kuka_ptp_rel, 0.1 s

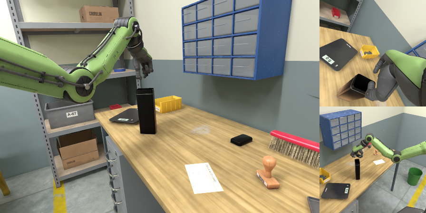R joints 57 -7 71 -91 -13, 709 -81 242, 2 -6 -100, 96 28 0, 14, tips 18 26 106, 17 68 108, 6 43 74, -10 40 66. Torso joints 660. Camera 105 -591 352, 78 56 -28, 57 -82 -7

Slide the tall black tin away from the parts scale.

PTP_REL {A1 0.09, A2 -0.16, A3 0.08, A4 -0.21, A5 -0.91}
GRIP(14.8)
